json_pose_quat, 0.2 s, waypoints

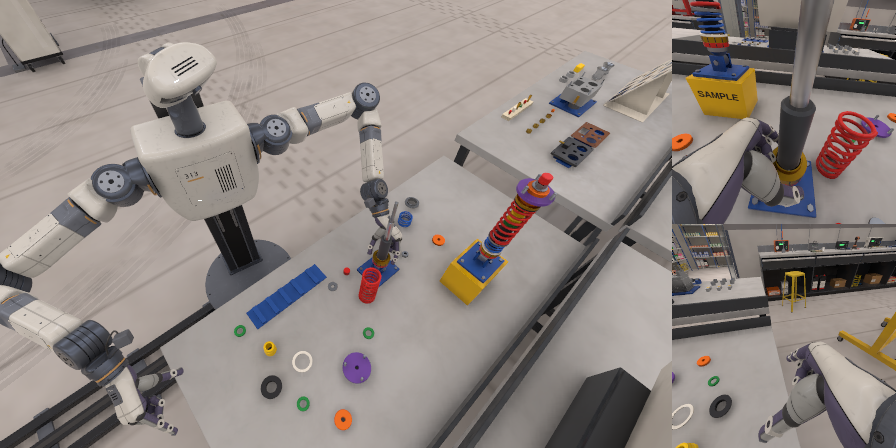R 594 -272 196, 20 57 -80, 94 -34 0, 72, tips 15 -12 123, 15 106 124, 6 43 74, -10 40 66, -21 39 60. L 476 397 92, 34 -54 -77, -84 -54 0, 46, tips 15 -5 125, 15 -88 125, 6 -43 74, -10 -41 66, -21 -39 60. Base. Camera 852 -33 987, -51 32 -80, 51 86 3
{"right": {"position": [0.594, -0.272, 0.196], "rotation": [0.183, -0.775, -0.545, -0.260], "gripper": 0.072, "thumb": [0.015, -0.012, 0.123], "index": [0.015, 0.106, 0.124], "middle": [0.006, 0.043, 0.074], "ring": [-0.010, 0.040, 0.066], "little": [-0.021, 0.039, 0.060]}, "left": {"position": [0.476, 0.397, 0.092], "rotation": [0.163, 0.824, -0.453, 0.298], "gripper": 0.046, "thumb": [0.015, -0.005, 0.125], "index": [0.015, -0.088, 0.125], "middle": [0.006, -0.043, 0.074], "ring": [-0.010, -0.041, 0.066], "little": [-0.021, -0.039, 0.060]}, "base": [0.000, 0.000, 0.000]}

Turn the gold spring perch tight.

{"right": {"index": [0.016, 0.106, 0.124], "middle": [0.006, 0.044, 0.074]}, "left": {"position": [0.477, 0.396, 0.093], "rotation": [0.134, 0.864, -0.372, 0.312], "index": [0.015, -0.089, 0.125], "middle": [0.006, -0.043, 0.075]}}
